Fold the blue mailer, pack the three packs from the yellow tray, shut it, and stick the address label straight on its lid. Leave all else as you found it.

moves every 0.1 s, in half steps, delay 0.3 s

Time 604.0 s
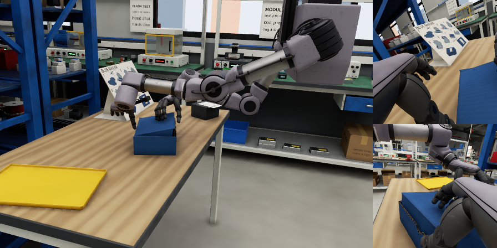C518 R489593568514578439424469443065t514507624i524587625m505588625r485590622l463587610e577581598 L444594562508589545550535421091t517505624i525399625m505399625r484399622l461403606e528545508

R506512501r500496500 Lt492498500
R506512501
R508510502 Lt491498500
hold
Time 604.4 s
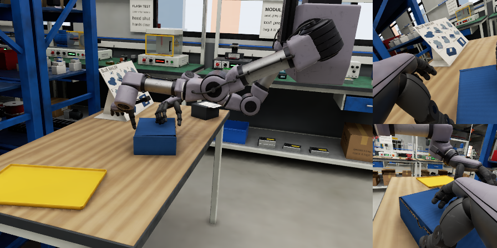C518 R489597568514578439424469443066t515506624i524587625m505587625r486587622l463587610e578582598 L444594562509589545550535421090t517505624i525399625m505399625r484399622l461403606e528545508

R506504501r500498500 Lt491497500
Rr500499500
hold
Rl500501500 Lt490497499
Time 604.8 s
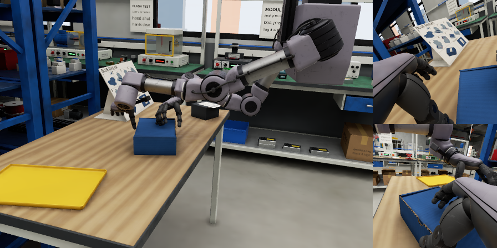C518 R489598568514578439424469443066t515506624i524587625m505587625r486586622l463588609e578582598 L444594563509589545551535421091t516505625i525399625m505399625r484399622l461403606e528545508

Rr500500499
L516532505
R506494501r500501500 L516520505t490497500
R504482500 L516506505
R503466499l500499500 L511490505
R501452503r500501500 L508470502t496498500
R502438520 L513440489t502501500
R504432535 L528426477t507505500
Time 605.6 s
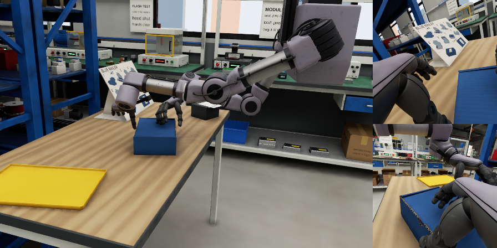C518 R490596569514578439424469443066t515506624i524587625m505587625r486587621l463588609e578582598 L445593563509589545551535421089t511504624i525399625m505399625r484399622l461403606e530547508

R507458528l499504499 L525454482t507505500
Lt505504500
Rl499503499
L498500499
